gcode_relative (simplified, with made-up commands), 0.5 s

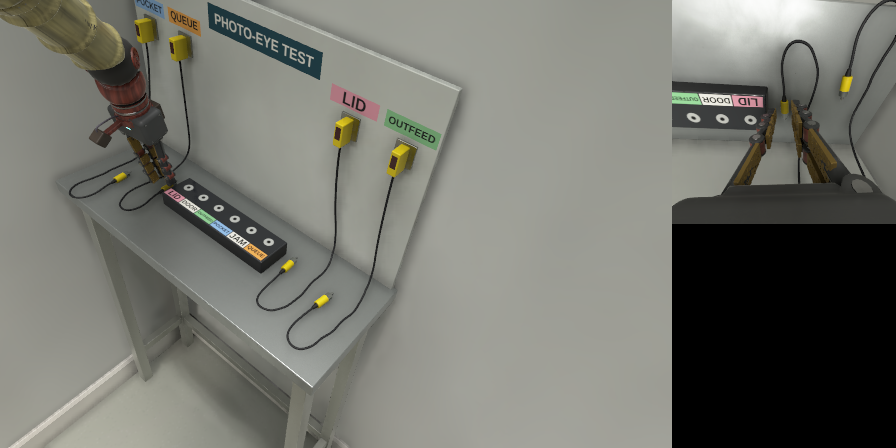R 734 312 51, 22 -2 -97, 9 100 0, 25. Camera 173 -290 663, 70 24 -68, 43 -89 13

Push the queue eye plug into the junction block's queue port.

G91 G1 X0.4 Y-0.4 Z-12.0
